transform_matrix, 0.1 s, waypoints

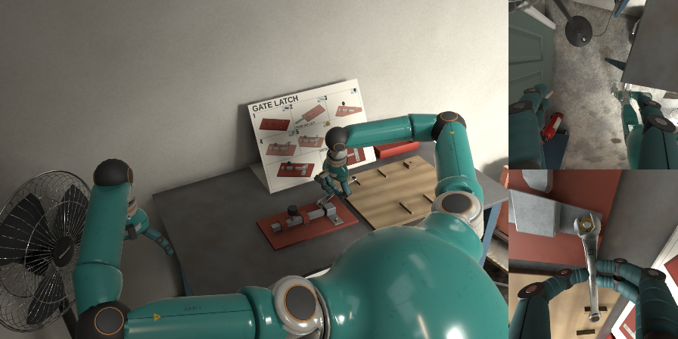R 534 -249 26, 17 -12 -98, 98 14 15, 7, tips 0 -14 130, 12 11 131, -12 10 131. L 400 423 207, 0 0 -100, 0 -100 0, 126, tips 0 75 145, 12 -74 147, -12 -74 147. Base. Camera -406 544 942, 73 -40 -55, -51 -86 -7
right matrix: -0.122 0.978 0.171 0.534 0.982 0.145 -0.124 -0.249 -0.146 0.153 -0.977 0.026; gripper: 0.007; thumb: 0.000 -0.014 0.130; index: 0.012 0.011 0.131; middle: -0.012 0.010 0.131
left matrix: 1.000 0.000 0.000 0.400 0.000 -1.000 0.000 0.423 0.000 0.000 -1.000 0.207; gripper: 0.126; thumb: 0.000 0.075 0.145; index: 0.012 -0.074 0.147; middle: -0.012 -0.074 0.147
base: 0.000 0.000 0.000

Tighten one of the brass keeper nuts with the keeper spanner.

right matrix: 0.146 0.981 0.125 0.516 0.978 -0.124 -0.166 -0.250 -0.148 0.147 -0.978 0.026; gripper: 0.000; thumb: 0.000 -0.005 0.124; index: 0.012 0.003 0.127; middle: -0.012 0.003 0.127
left matrix: 1.000 0.000 0.000 0.400 0.000 -1.000 0.000 0.422 0.000 0.000 -1.000 0.207
